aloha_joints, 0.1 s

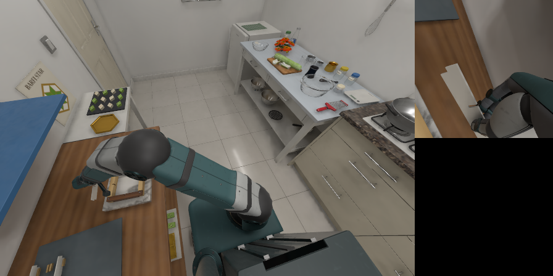R joints -65 44 91 -2 -39, 358 617 102, 45 8 -89, -8 100 5, 0, tips 15 40 124, 24 52 125, 6 54 124. Torso joints 652. Base. Camera 11 155 753, 56 -15 -81, -25 -97 0
[-1.134, 0.764, 1.595, -0.042, -0.673, 0.00, 0.015, 0.040, 0.124, 0.024, 0.052, 0.125, 0.006, 0.054, 0.124, 0.652, 0.000, 0.000, 0.000]

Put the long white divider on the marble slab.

[-1.085, 0.642, 1.847, -0.196, -0.654, 0.00, 0.017, 0.050, 0.120, 0.023, 0.047, 0.123, 0.006, 0.049, 0.122, 0.652, 0.000, 0.000, 0.000]
